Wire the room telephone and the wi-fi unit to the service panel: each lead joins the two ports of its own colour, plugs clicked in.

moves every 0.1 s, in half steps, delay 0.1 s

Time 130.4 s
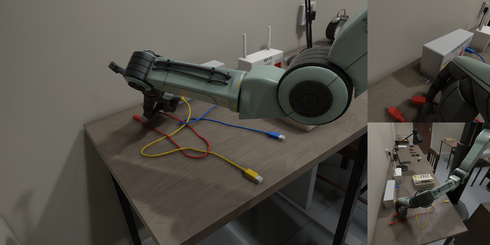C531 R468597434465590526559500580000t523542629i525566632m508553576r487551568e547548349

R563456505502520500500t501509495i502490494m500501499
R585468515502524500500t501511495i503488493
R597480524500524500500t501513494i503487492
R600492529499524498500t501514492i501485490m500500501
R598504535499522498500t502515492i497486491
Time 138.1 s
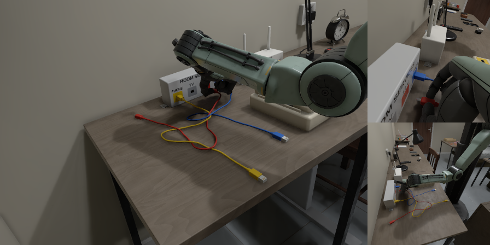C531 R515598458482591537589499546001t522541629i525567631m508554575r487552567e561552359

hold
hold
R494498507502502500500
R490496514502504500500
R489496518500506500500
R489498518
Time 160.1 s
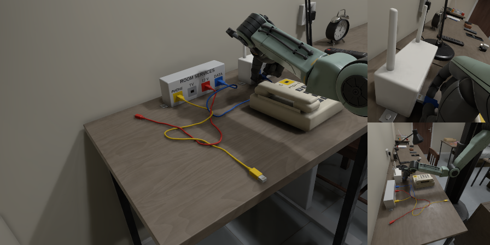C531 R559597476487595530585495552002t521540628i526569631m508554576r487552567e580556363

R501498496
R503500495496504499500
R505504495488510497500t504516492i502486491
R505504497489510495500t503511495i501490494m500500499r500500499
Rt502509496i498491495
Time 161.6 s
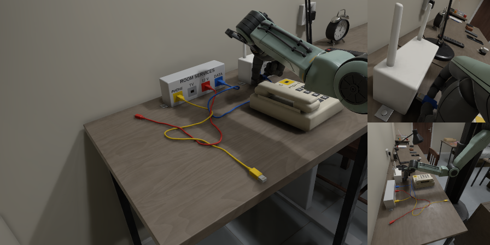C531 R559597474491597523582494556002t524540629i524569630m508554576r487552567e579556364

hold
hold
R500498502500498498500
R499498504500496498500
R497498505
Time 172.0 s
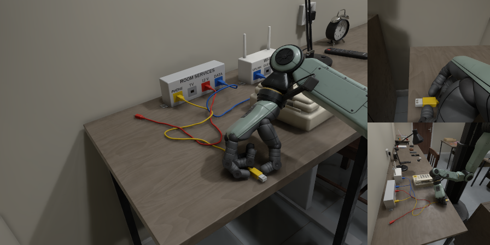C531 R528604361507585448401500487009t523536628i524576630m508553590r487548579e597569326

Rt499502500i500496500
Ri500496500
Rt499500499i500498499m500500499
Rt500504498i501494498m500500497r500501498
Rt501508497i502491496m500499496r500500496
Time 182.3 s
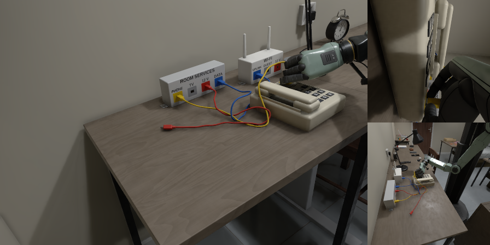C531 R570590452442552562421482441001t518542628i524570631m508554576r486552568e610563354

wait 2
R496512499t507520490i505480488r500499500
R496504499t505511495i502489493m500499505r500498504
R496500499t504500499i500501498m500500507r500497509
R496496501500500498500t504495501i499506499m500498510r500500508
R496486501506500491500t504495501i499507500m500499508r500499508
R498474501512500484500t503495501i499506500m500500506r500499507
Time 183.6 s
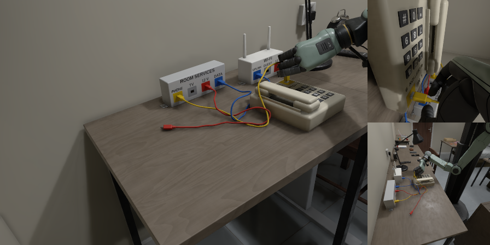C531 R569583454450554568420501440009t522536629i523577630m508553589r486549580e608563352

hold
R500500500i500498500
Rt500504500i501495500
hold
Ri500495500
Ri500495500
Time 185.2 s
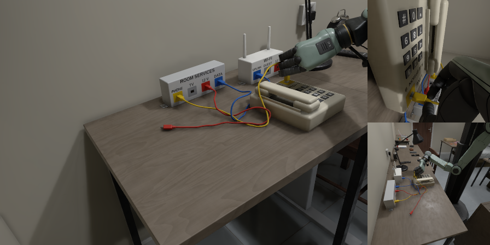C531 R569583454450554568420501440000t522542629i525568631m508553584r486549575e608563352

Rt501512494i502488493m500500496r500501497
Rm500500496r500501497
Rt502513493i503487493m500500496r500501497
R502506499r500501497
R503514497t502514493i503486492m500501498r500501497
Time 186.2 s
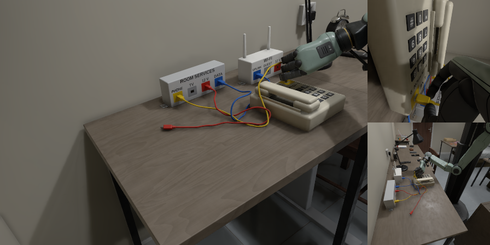C531 R570586453450553568420502440001t519541629i525568631m508554576r486552567e608564351

R500524500
R500524498t506522487i504479486
hold
hold
hold
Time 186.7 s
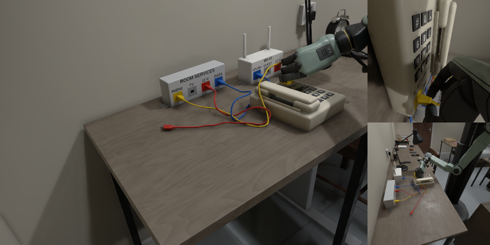C531 R570587453450553569420502440000t517542629i525569631m508554576r486552567e608564351

R500520500
hold
R500514500
R500508500
R500502500
R502498500
R502500500
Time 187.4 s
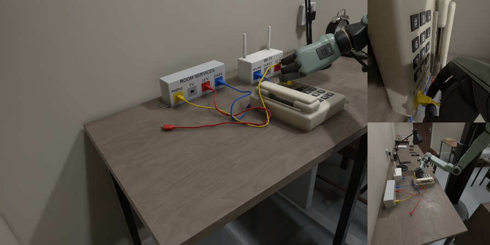C531 R570586453450554568420502440000t517542629i525569631m508554576r486552567e608564351

R502504499
hold
hold
hold
hold
Rt506518490i503482489
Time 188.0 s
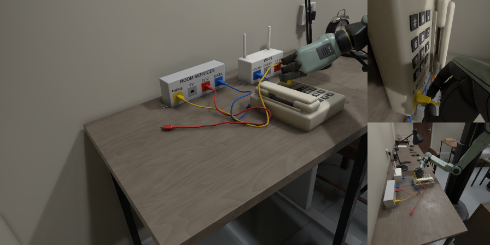C531 R570586453450553568420502440001t518542629i525568631m508554576r486552567e608564351

Rt502507497i501493497
Rt500499500i500500501
Ri500501500
R500504500t501499500
Rt501499500i500501499
Rt501497500i500502499
Rt502493501i499507499m500499503r500499503
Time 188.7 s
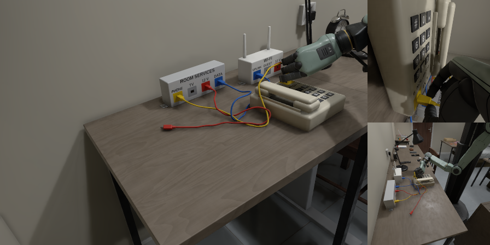C531 R570586453450554568420502440003t517540629i525570632m508554576r486552567e608564351

Rt504491501i498509499m500498508r500499506
Rt504496500i499505500m500498509r500499506
Rt503501499m500500507r500499506
Rt501503499i500499500m500501505r500499505
Rm500500504r500498505
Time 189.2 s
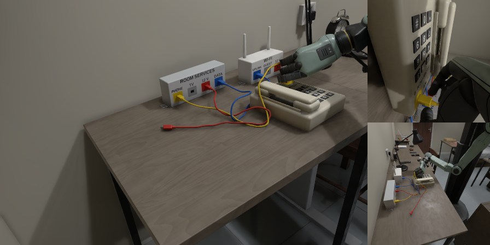C531 R570587453450554568420501440013t522533629i524578631m508552585r486550574e608564351

R506494493
R512488484r500499502
R519480474
R520474468
R511474457492512500500
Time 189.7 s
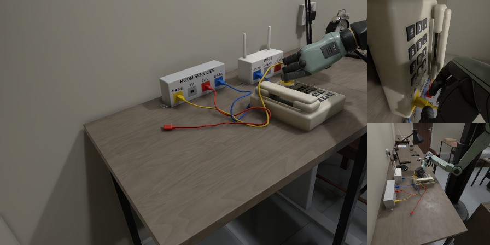C531 R572584450450554568420502440011t522535629i523578631m508552589r486548579e608565348

R496474451480528499500
R474476446471538501500
R458478444466542504500
R445482449465544508500
R437484455465544510500
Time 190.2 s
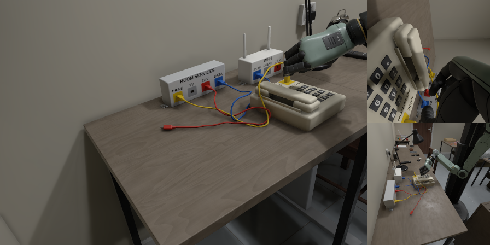C531 R570578436468567567407491464011t522535629i523578631m508552589r486548580e604568333

R432488460466542514500
R427492463467538516500
R424494467469538517500
R422496472470538519500
R421500476472536522500
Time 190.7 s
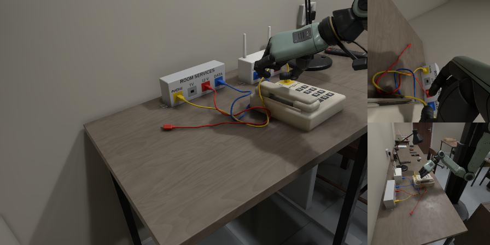C531 R551575425483584552403476508011t522535628i523578631m508552589r486548580e602569321

R422504481472536520500
R422506481474536520500
R424506483476536521500
R427510486477534519500
R427512488477534519500
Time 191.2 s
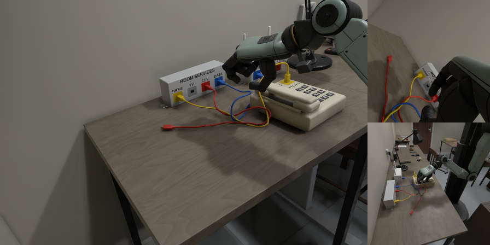C531 R530576419482592535419466548011t522535628i523578631m508552589r486548580e602570318

R428512490479536519500
R430514491479538519500
R434516492476538521500
R436518492476538521500
R437520495476538521500
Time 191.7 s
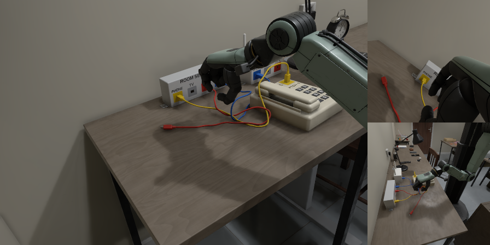C531 R511580415475594522447468579011t522535628i523578631m508552589r486548580e598569323

R439522497476540521500
R443526498476542523500
R447528497475544525500
R453530499475544527500
R461530500475542527500
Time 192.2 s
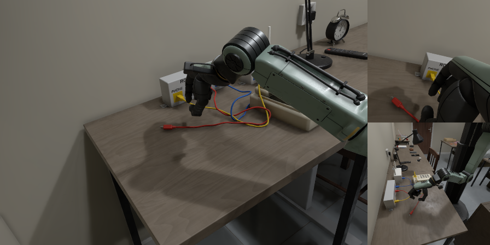C531 R494587414462592512488482598011t522535628i523578631m508552589r486548580e588568328

R471530501477538525500
R483522502485526517500
R492516500491516510500
hold
hold
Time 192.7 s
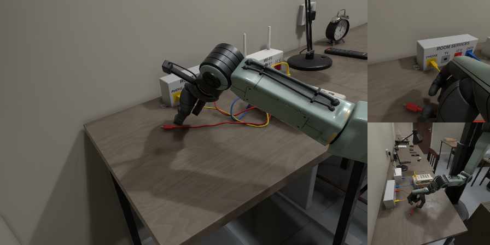C531 R486593414449585510519500598011t522535628i523578631m508552589r486548580e583567331

R493504502500498500500
R482512506500496500500
R469522509502494500500
R463530509502492500500
R471534507500494500500
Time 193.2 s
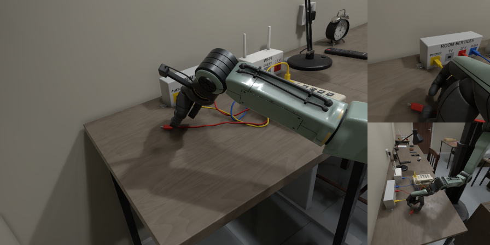C531 R483596415448585509517500599011t522535628i523578631m508552589r486548580e581566332

R483530504500496502500
R494524500
R500520500
hold
hold
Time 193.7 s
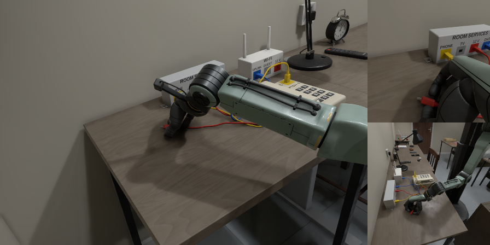C531 R478604416447584507514500599011t522535628i523578631m508552589r486548580e579566333

hold
Rt500501500i500498500
Rt500504500i500495500
hold
Ri501495500
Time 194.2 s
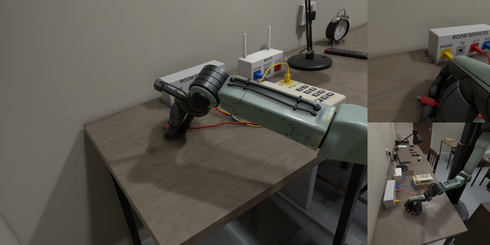C531 R478604416447585507514500599009t522536628i524576631m508552589r486548580e579566333

Rt500502500i501495500
Ri501495500
Rt500498500i500499499
Rt500503499i501495498m500500499r500500498
Rt500507497i501492496m500500496r500500496
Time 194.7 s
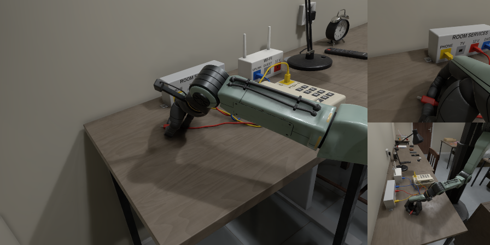C531 R478604416447585507514500599003t523538628i524570631m508552589r486548580e579566333

Rt500509497i501491496
Rm500500496r500500496
Rt501508498i502492496m500500496r500500497
Rm500500496r500500497
Rm500500496r500501497
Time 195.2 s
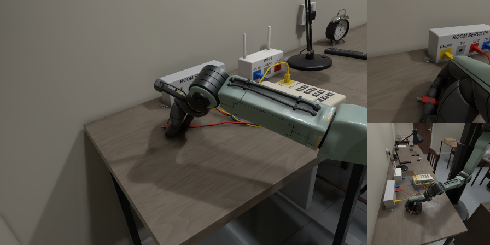C531 R478604416447585507514500599000t522541627i525568630m508552583r486548574e579566333

hold
R500500500t501509496i501489494m500500497r500501497
R500488500500506498500t502514494i502484491m500501497r500501497
R505470503499512498500t502512495i503486492
R517450513499520496500t502510496i502488493m500501498r500501498
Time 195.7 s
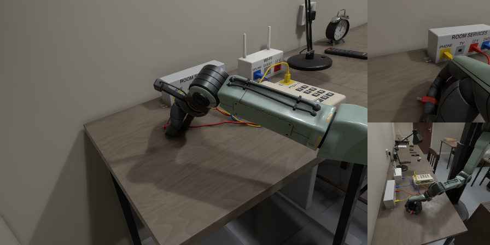C531 R478603416448585508515500599000t522542627i525568631m508552578r486550569e578566333

R531440524498526493500t501506498i497492495m500501498r500501498
R548438539498530493500t502507497i495491494r500502499
R563440553496532491500t502509496i499489493
R570442557496532491500t503511495i502488493
R572442559496532491500t502513495i503487492
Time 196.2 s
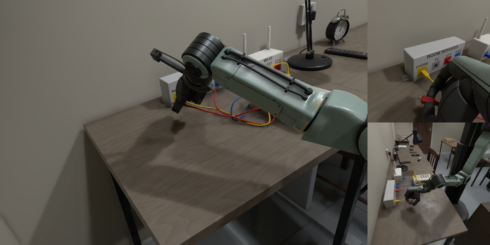C531 R489588425456588518539501592000t522542627i524568631m508554575r486552567e574564337

R575450562496534491500t502514494i503485491
R577460563494532490500t502515493i502484490
R581474566494530490500
R584484568494530490500
R584490566494528492500t503512494i503486491
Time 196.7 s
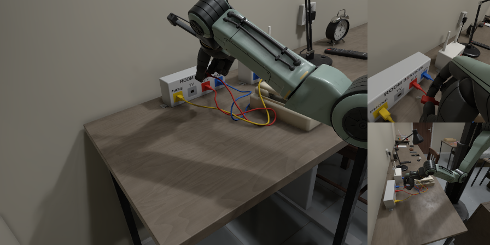C531 R510576442469592525564501577000t522542627i525568631m508554575r486552567e570560348

R584490566495526495500t503514494i503485491
R585496563495524495500t503515493i503484490
R586500561497522495500
R587504557499518496500i503484490
R586506552500514498500t502512494i500486491
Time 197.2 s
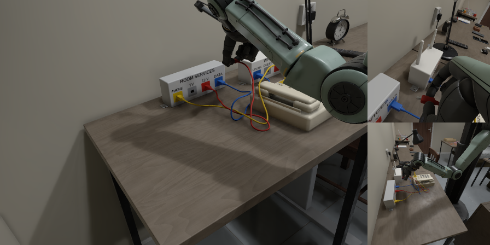C531 R534575460480594526580501559000t522542627i527568631m508554575r486552567e571555359

R586508550502512500500t503514493i502485490
R587510549502512500500i502484490
R585512546502510500500t503513494i503486491
R581516545504510501500t502515493i503484490
R577524540508508502500t502513495i503486492
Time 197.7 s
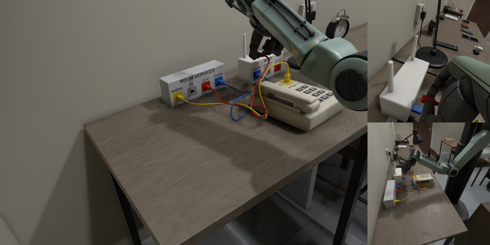C531 R558578474483594529587501550000t522542627i524568631m508554575r486552567e579555366

R570530534509504504500t502514494i503485491
R563536528511502507500t502515493i501484490
R556538524511502507500
R547542520511502505500
R535544515511500505500
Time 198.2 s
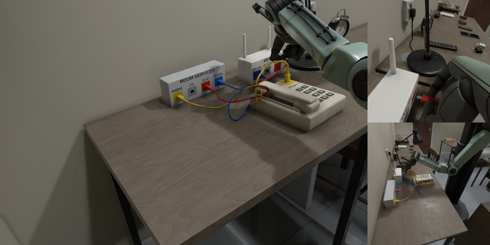C531 R577586483479591536589502546000t522542627i524568631m508554575r486552567e587557365

R521540507509500504500
R507530504507500504500t502513494i503486491
R502516500t502511495i502488492
Rt502507497i502492495r500500499
Rt501505498i501493496
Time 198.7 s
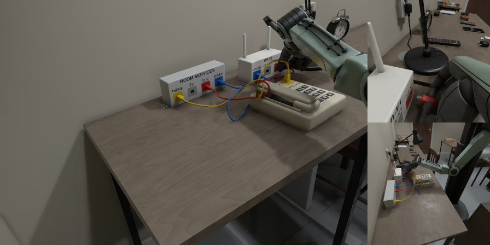C531 R582595486476587542589502546000t522542627i524568631m508554575r486552567e591559362

hold
hold
R499502504497500497500
R499504506491498494500
R496506509484496490500
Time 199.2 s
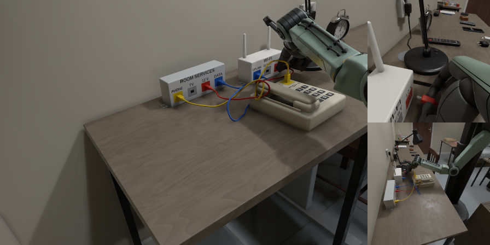C531 R582595486477588542589501546001t523541627i524568631m508554575r486552566e591559362

R495508511481496487500
R497506512486498490500t501507497i502492495r500499501
R499504506491498494500t501509497i502490495
R500502502495498497500t500507498i501492496
R500500500498500500500t500506498i501493496
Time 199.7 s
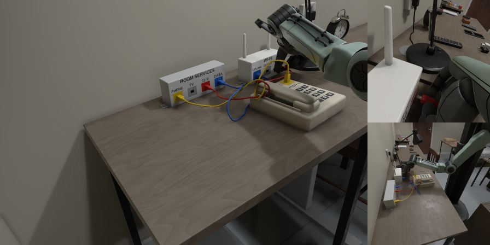C531 R581598488484594529588500548001t523541627i525568631m508554575r486551567e588554370

hold
hold
R499500504498498500500
R497500505
R496500507
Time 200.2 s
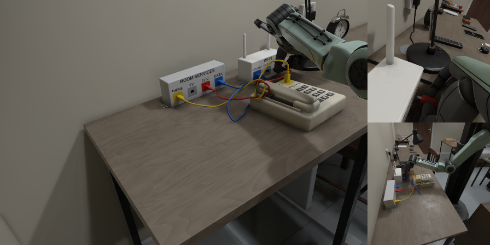C531 R581598488484595528587500549001t523541628i524568631m508554575r486551567e588553371

R496500507
R496498507
hold
R497500503t501508497i502491495
Rt501510496i502490494
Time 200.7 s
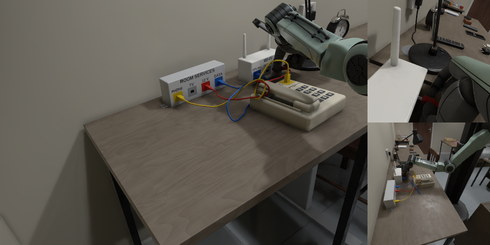C531 R580598490484595528587500549001t522541627i524568631m508554575r486551567e587552373

Rt502511495i503488493
Rt502513494i503487492
Rt502514494i502485491
Rt502514493i500484490
hold
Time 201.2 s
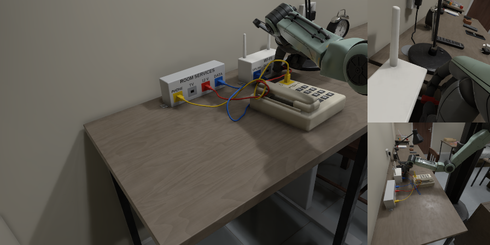C531 R581598490484595528588500548000t522542627i529568631m508554575r486551567e587552373

hold
hold
R495500503499502498500t503516492i501482489
R495500503499506498500t504518491i502481487
R492500506500508500500
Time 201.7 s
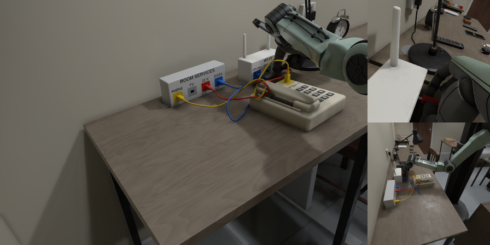C531 R580598490485595527588500548000t521542627i526568631m508554575r486551567e587552373

R491500510500510500500i504481488
R488500516500512500500
R487500519500512500500
R486498521
R484498523
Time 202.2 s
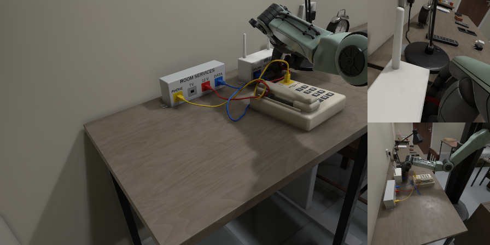C531 R579598491488595528592500538000t519543627i525568630m508554575r486551567e584548377

R487498517
hold
hold
R489498518
hold
R493498511500494500500
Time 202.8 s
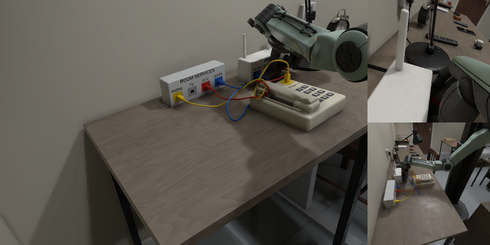C531 R579598492488595529593500538000t518543626i525568630m508554575r486551567e583547379

R497498505500488500500
R500498500500488500500
R502498499500490500500
R500498500
R498498501
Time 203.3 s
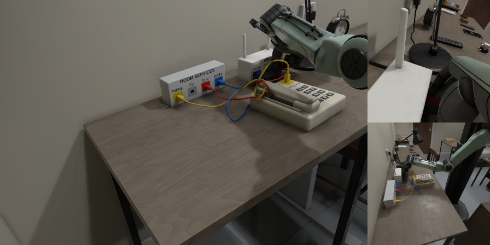C531 R579598492486595528589500545000t520542627i525568630m508554575r486551567e585550376

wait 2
R498498501500500500500t502509496i502490495
Rt499500500i500499500
Rt500499500i499500500
Ri500501500
Rt501500499
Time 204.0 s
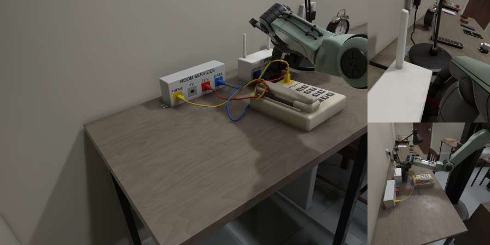C531 R579598492486595528589500545002t519541627i524569631m508554575r486551567e585550376

Rt501499499i500501499
Rt501495501i499504499m500500501r500500501
Rt501490503i498511499m500499506r500498506
Rt501488503i498513500m500499507r500499506
Rt501489502i498512500m500500507r500499507
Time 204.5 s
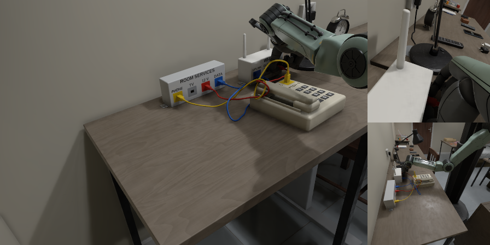C531 R579598492486595528589500545013t521533629i523578630m508553579r486550571e585550376

Rt500490502i499510500m499500507r500499506
Rt497490508i498509506m499500506r500499505
Rt497490513i498508510m500499505r500499503
Rt499492514i498510515
Rt503495510i499507512m500500501
